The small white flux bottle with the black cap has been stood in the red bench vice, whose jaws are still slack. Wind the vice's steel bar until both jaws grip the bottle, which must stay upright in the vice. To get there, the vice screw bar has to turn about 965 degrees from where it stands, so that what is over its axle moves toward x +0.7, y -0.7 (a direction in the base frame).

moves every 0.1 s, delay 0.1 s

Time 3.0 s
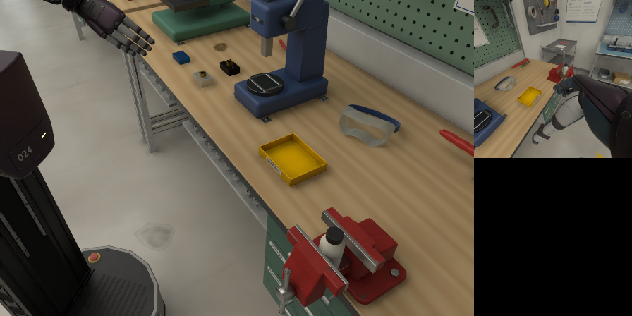C542 R447584438548576543563504423081t513490603i518589604m503590605r489590602l476588586e401534373

hold
Rt506503501i500503499m500501500
Rt531522501i501508497m500508499r500503499
Rt548548489i503521488m500521494r499511496l498504498
Rt542569472i504526481m500528489r497523487l495508494
Rt509574460i504522481m500525486r496526483l492513488
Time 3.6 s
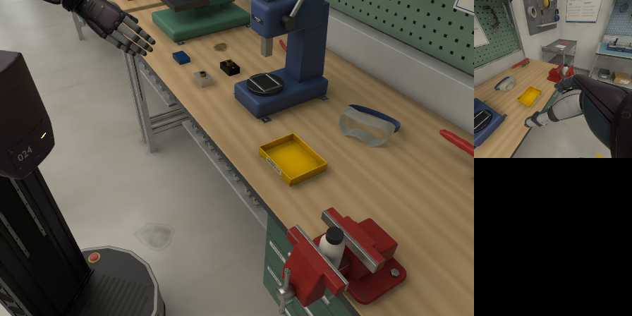C542 R447584438548576543563504423071t553520600i520603597m503605602r489597600l475589585e401534373

Rt489553469i502512488m500518487l492512488
Rt483528483i501504496m501508493l495506494
Ri501502498m501501499r500503497l498502497
Rt495498505i501495505m500473516r500491508l499499501
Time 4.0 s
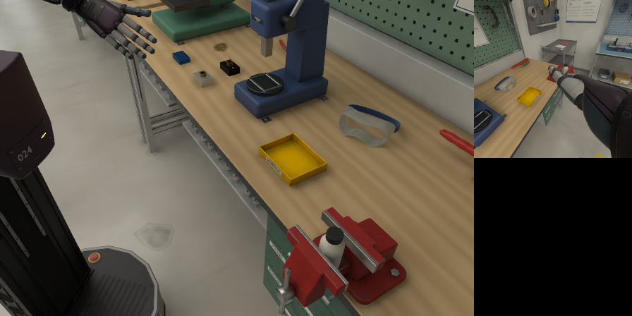C542 R447584438548576543563504423025t552584563i522617585m504626588r485620584l468599576e401534373

Rt492491512i502485512m500428510r503450518l502479511
Rt486485514i502479514m501413474r505417495l509445504
Rt481484513i502486509m501439452r506427459l513435476
Rt485489507i500490505r502463449l509458459
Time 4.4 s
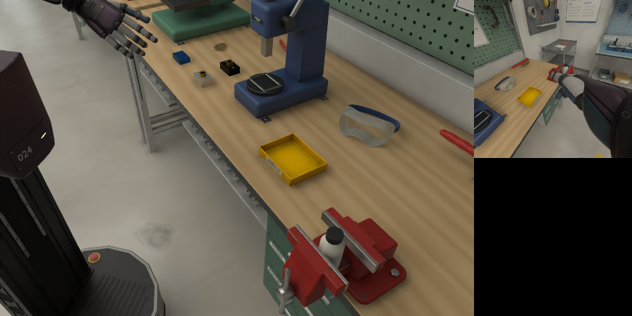C542 R447584438548576543563504423000t539574577i524600598m504541585r491550594l475558587e401534373

Rt492495501i499494503l506487468
Rt497498499m500500494l503500486
Rm500501496r500500497l501501496
R504506492500497499500t500498499i500499500m500501497l500501497e497498492
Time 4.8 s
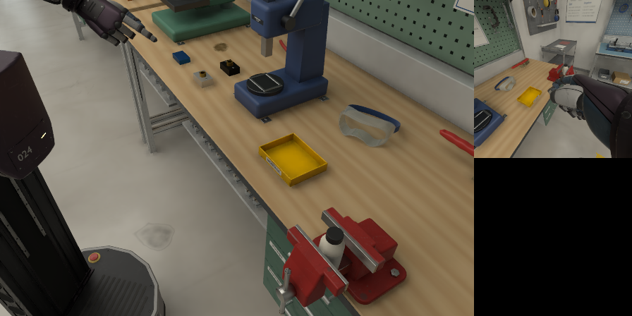C542 R447584438548576543563504423000t528567580i524593602m505533556r492531550l482531548e401534373

R509515479500493498500e495496479
R515524465500490497500m500500499e501499464
R518530456500489497500
R521535452499488497500e521516448
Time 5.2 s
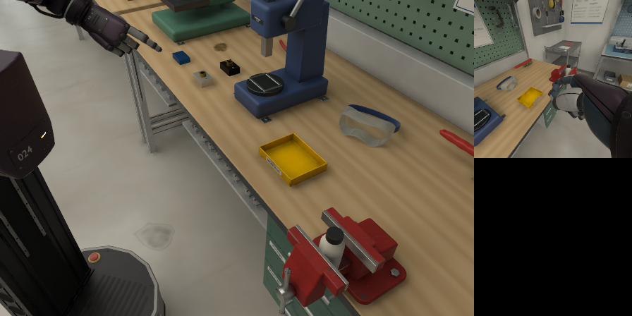C542 R450590429546575548570502429000t528565579i524592602m505534554r492531549l481532546e401534361

R523536452499489496500e524522447
R523536453500490496500
R523536454500492496500
R523536455500493497500
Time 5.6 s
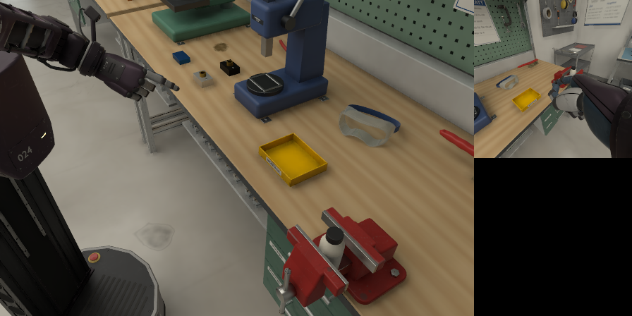C542 R459604410542573554580498440000t528565579i524592602m505534554r492531549l481532546e410544340

R523535455500493496500
R524535455500494496500
R524535456500495496500
R525535458500496496500e499559450
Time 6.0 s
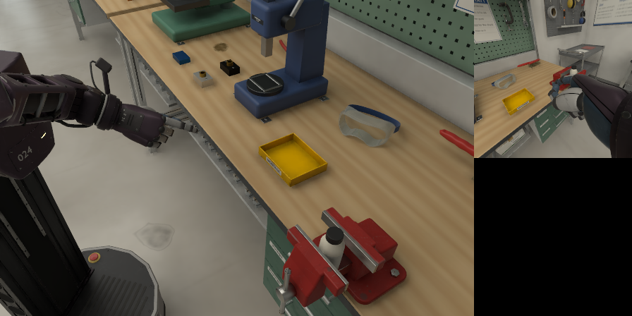C542 R468618392540571558585494448000t528565579i524592602m505534554r492531549l481532546e413561320

R525535458500497496500e494568451
R526536457499499496500e489571456
R527536458499500496500e485566465
R527535459500500496500e483559474
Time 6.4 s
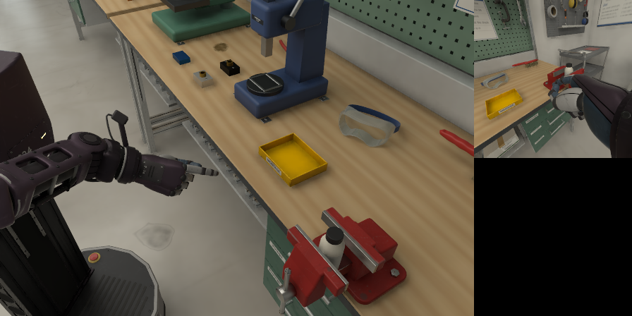C542 R478632375542569559587490451000t528565579i524592602m505534554r492531549l481532546e409587303

R528535461500501496500e484551481
R528534462500502495500
R530535463500503495500e485565493
R531533466500504495500e487569500
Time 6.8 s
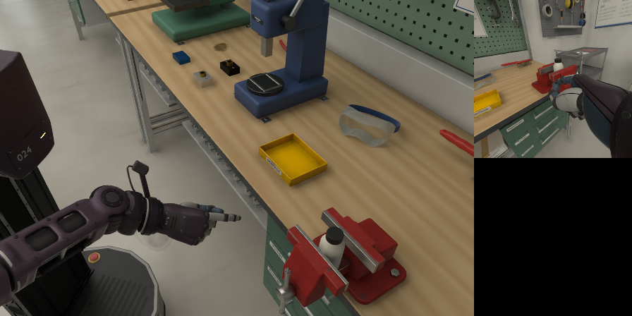C542 R489646360546567559585485450000t528565579i524592602m505534554r492531549l481532546e403609298

R530529471500505496500e492563508
R527522480500505496500e498548512
R523515489500504497500e504532513
R517508497e506520511
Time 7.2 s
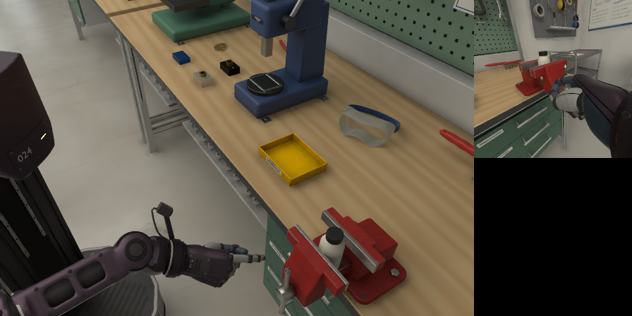C542 R500657348552565555582481446000t528565579i524592602m505534554r492531549l481532546e402627301

Re504510506
hold
hold
hold
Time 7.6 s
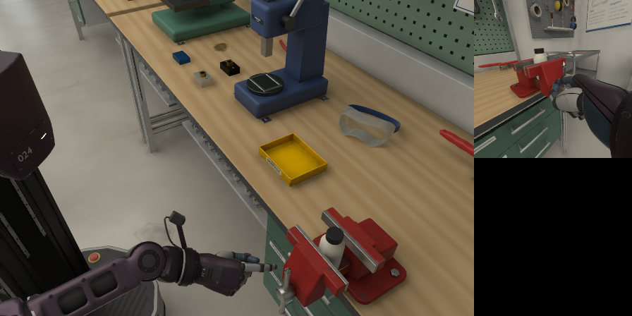C542 R503658348553565555581480445000t528565579i524592602m505534554r492531549l481532546e403630302

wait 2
R500498503
hold
R500498503
hold
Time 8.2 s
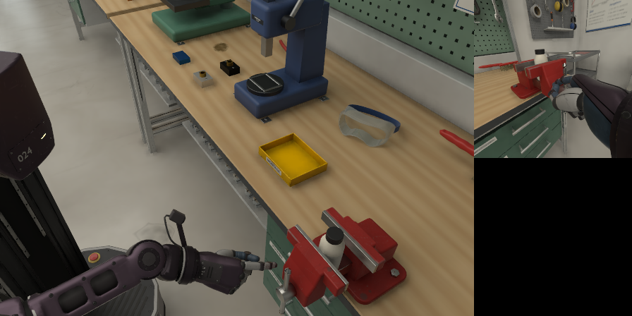C542 R503658348553564555581480445000t528565579i524592602m505534554r492531549l481532546e403630303

hold
hold
R508491494506500504500
R518484485512500507500
R525486473511501506500
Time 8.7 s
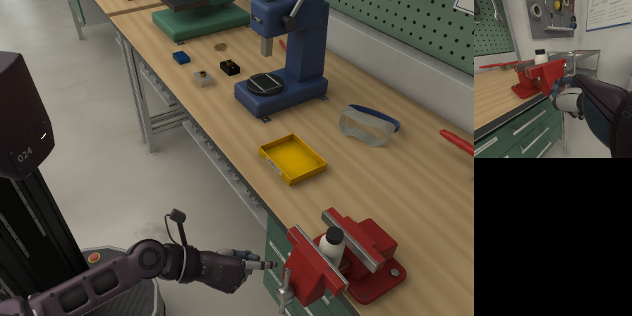C542 R505656347551563558582485444000t528565579i524592602m505534554r492531549l481532546e405626302

R525497465
R522512463
R520527465i499506498
R514540476i499507498
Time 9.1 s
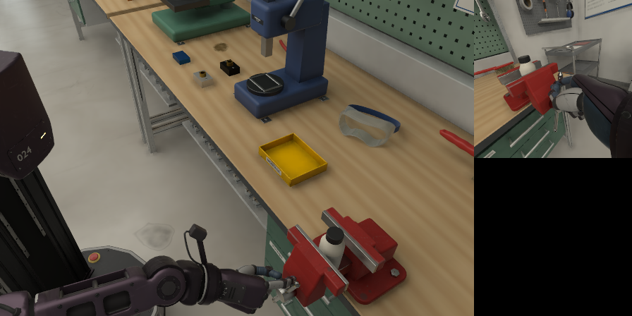C542 R514656335549560563582492443000t528565579i525586604m505534554r492531549l481532546e410620304

R507548488i498507498
R497549505i498507498
R489547519i495505498
R481536532i494501500
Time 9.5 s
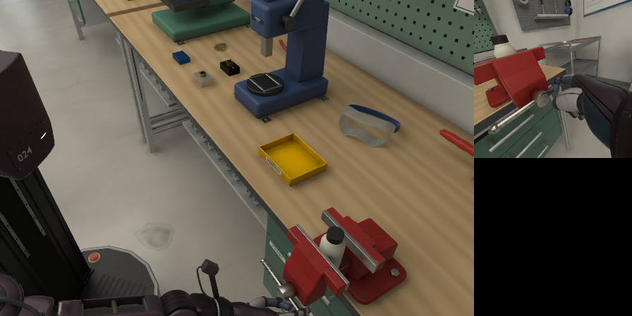C542 R516672332550560562582491443000t528565579i529598599m505534554r492531549l481532546e411631308

R476523541i494495503
R475503544i493489506
R475485544i496485508
R480467537i498483508
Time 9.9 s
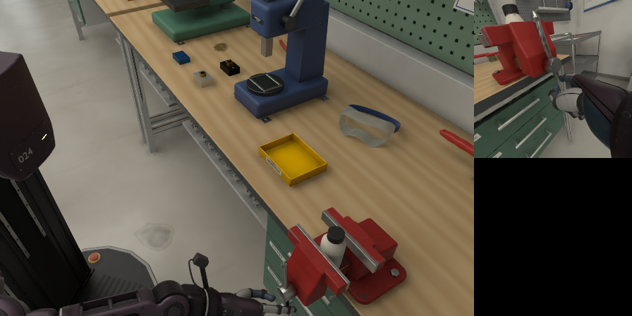C542 R509679345549561562581493442000t528565579i519606595m505534554r492531549l481532546e404644311

R486456527i505485508
R496449512i508490505
R504448498i510490504e508470487
R514455483i511491503
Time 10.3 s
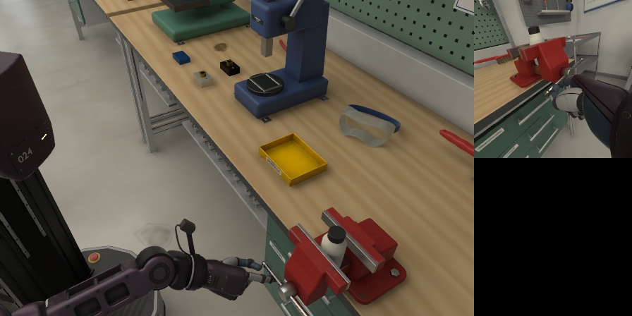C542 R504664351549561562581495441000t528565579i514591602m505534554r492531549l481532546e404639307

R521466473
R525484465i510503500
R527499463i510509498
R525517466i508515497
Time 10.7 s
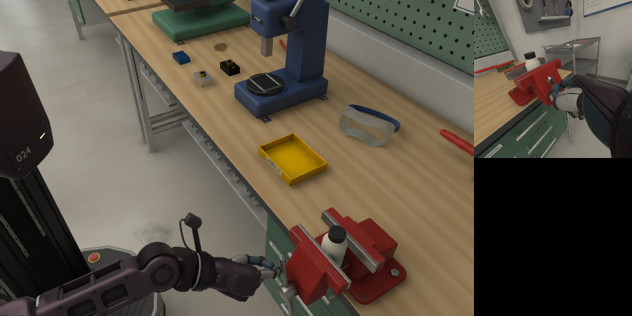C542 R511654340549561562581493442000t528565579i521572606m505534554r492531549l481532546e407629305

R522533472i508519496
R514546483t499501500i507520495
R505551496i502517495
R494549512i497511497
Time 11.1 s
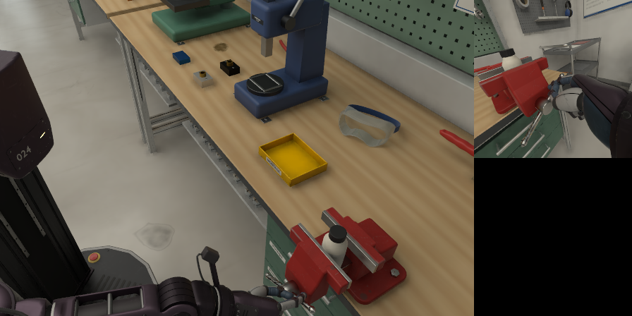C542 R518665332550560562582491443000t528565579i533587602m505534554r492531549l481532546e412630309

R485542526i494507498
R478530538500500502500i492503499
R475515544i492496504
R474494544i495487509
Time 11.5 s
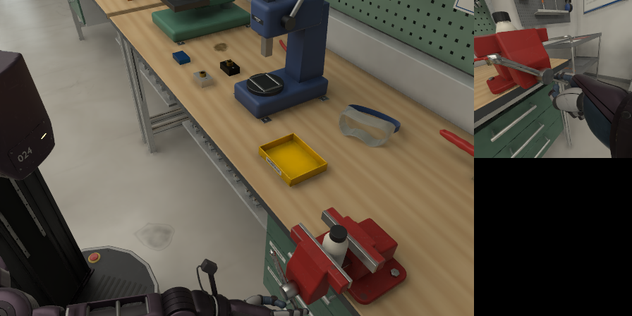C542 R513679340550561562581492442000t527565580i529610591m505534554r492531549l481532546e406645313

R477477542i497485510
R483461533i500480511
R491451523i505481510
R500447507i509486507
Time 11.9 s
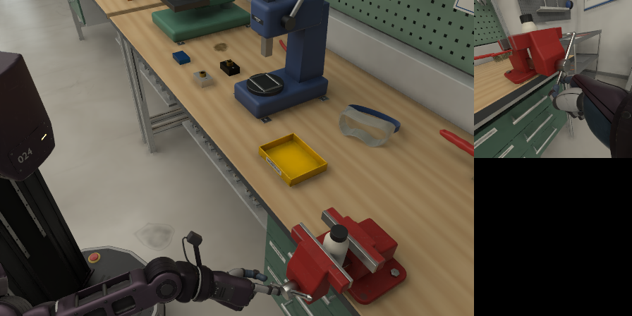C542 R506671351549561562581495441000t527565580i514602597m505534554r492531549l481532546e403647313

R508450493i512487506
R517460479i512492503
R524473468i511495501
R527492462i508504499
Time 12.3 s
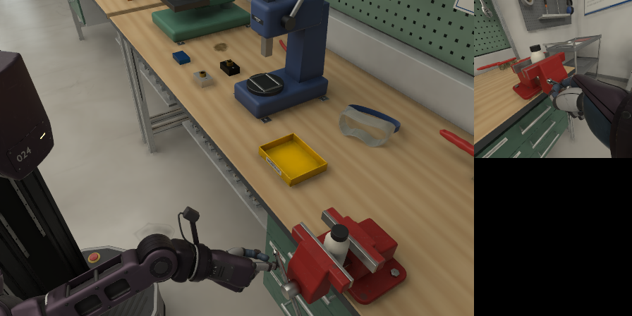C542 R509655347549561562581494442000t527565580i519579606m505534554r492531549l481532546e407638309

R527507463i508509497
R523525469i508514497
R518540477i507518496
R509549490i504519495
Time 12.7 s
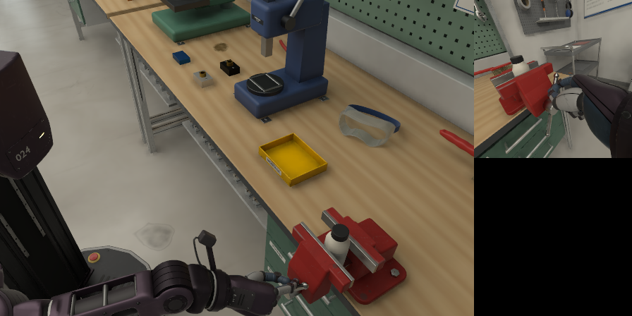C542 R517659334549560563582492443000t528565580i529577606m505534554r492531549l481532546e411634310

R500551503i499515495
R490547519i496509497
R482538531i493505499
R477523541i492503500
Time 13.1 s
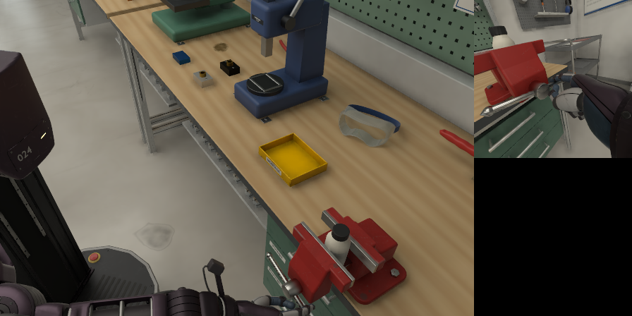C542 R517675336550560562582491443000t527565580i534602596m505534554r492531549l481532546e410643315

R474507546i492492506
R476490542i495485509
R480479536i499481511
R487475527i501481510
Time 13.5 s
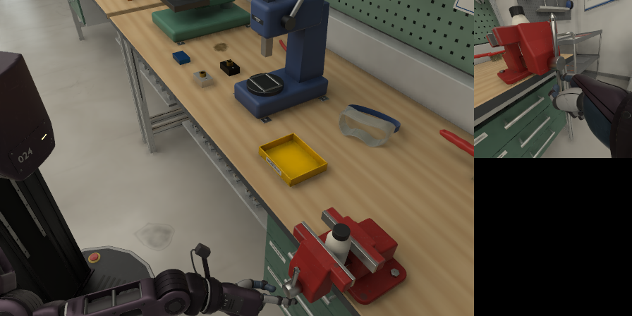C542 R509677349549561562581494442000t527565580i520608594m505534554r492531549l481532546e403652318

R491476519i505483509
R496484512i506485507
Ri506489504
R500498504i506493502
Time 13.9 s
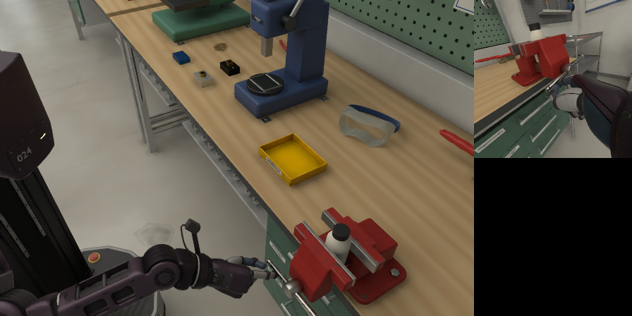C542 R506670354549561562581493442000t527565580i521589603m505534554r492531549l481532546e403652318

Ri504494501
Ri503497500
R499498501i502500500
R499496502
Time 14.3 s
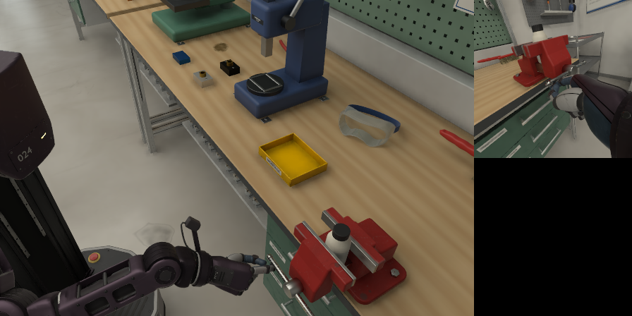C542 R507670355549561562582493443000t527565580i525582605m505534554r492531549l481532546e403652318

R499494502i501504499
R499493502i501505499
R499493502i501505498
R499494502i501506498
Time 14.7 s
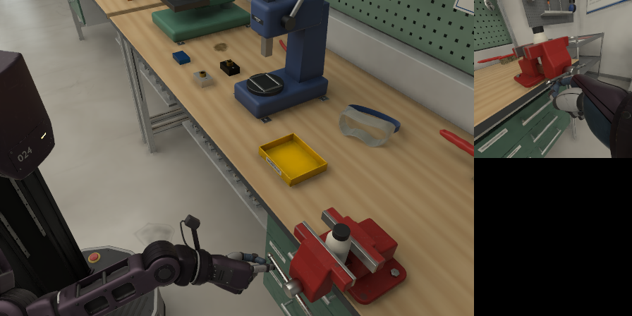C542 R506668355549561562582493443000t527565580i525585605m505534554r492531549l481532546e403652317

R500494501i501505498
R500494501i501506498
R500494501i501507497
R500494501i501507497
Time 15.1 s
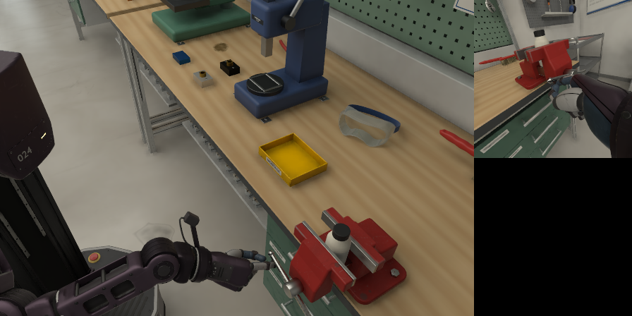C542 R506666355549561562582493443000t527565580i524589603m505534554r492531549l481532546e403651317

R500494500i502507497
R500494500
R500494500i502506498
R500494500
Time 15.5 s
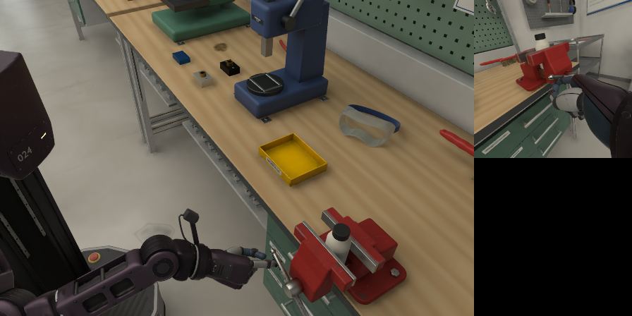C542 R506665355549561562582493443000t527565580i524593601m505534554r492531549l481532546e404650316

R501494500
R501494500i501501499
R500494500
R500494500i501501499
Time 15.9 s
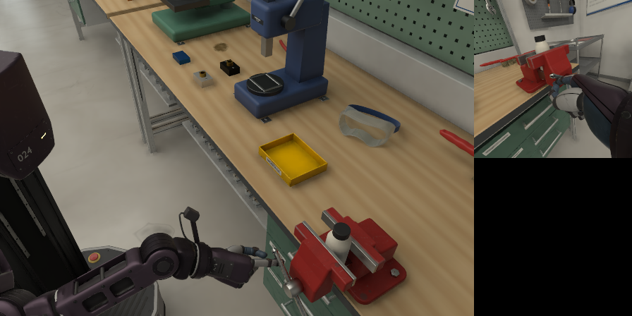C542 R507663355549561562582493443000t527565580i524595601m505534554r492531549l481532546e404649316

R500494500i501501499
R501495499
R501495499i502501500
R501495499i502501500
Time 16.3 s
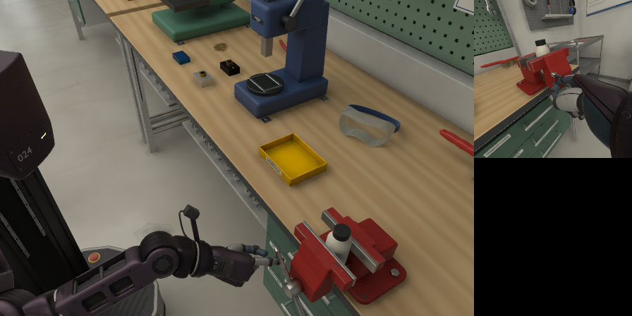C542 R507661354549561562582493443000t527565580i524593601m505534554r492531549l481532546e405648315

R501494499
R501494499
R502493499i502501499
R502494498
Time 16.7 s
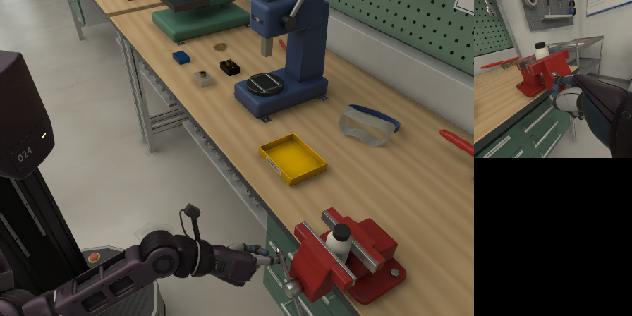C542 R508659353549561562582493443000t527565580i524592602m505534554r492531549l481532546e405647315

R503494498
R503494498
R503494498i501502499
R503495498
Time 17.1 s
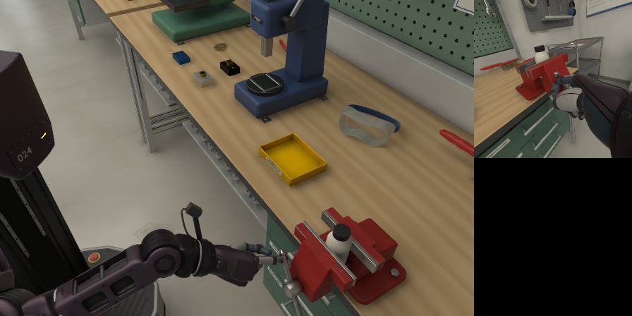C542 R509657352549561562582493443000t527565580i525591602m505534554r492531549l481532546e406646314

R503496497
R503496497
R503495497i500503499
R503495497
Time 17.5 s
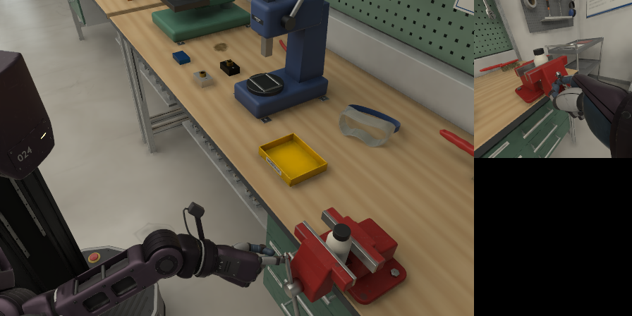C542 R510656351549561562582493443000t527565580i525591602m505534554r492531549l481532546e407644314

R503495497
R503496496i501504499
R504496496
R504497496i501505498
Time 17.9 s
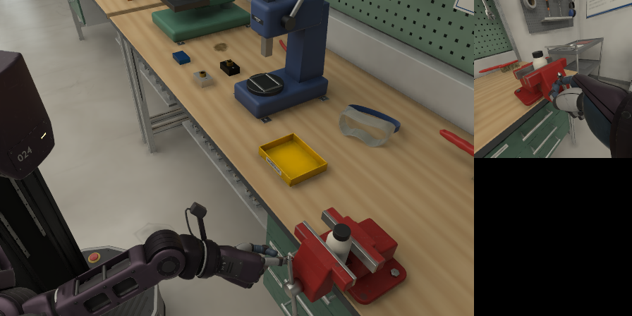C542 R511654350549561562582493443000t527565580i524591603m505534554r492531549l481532546e408643314

R504497496
R504497496
R504497495
R504497494i502506497
